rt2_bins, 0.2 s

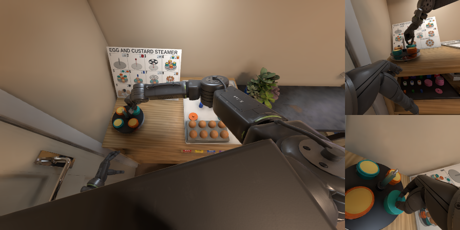R 527 105 76, 1 -1 -100, 72 70 0, 3, tips 13 28 104, 13 49 105, 6 38 52, -9 36 47, -18 35 43. L 265 218 8, 27 -57 -78, -96 -9 -27, 81, tips 13 10 103, 18 -89 104, 3 -90 105, -11 -90 102, -24 -88 86. Base. Head -15 60. Camera 117 -16 631, 48 -13 -87, -26 -97 0

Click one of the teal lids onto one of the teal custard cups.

0 128 128 127 128 128 128 255 127 121 130 127 135 130 128 128 128 128 128 128 128 128 128 128 128 128 128 128 128 0 128 128 128 128 128 128 128 128 128 128 128 128 128 128 128 128 128 128 128 128
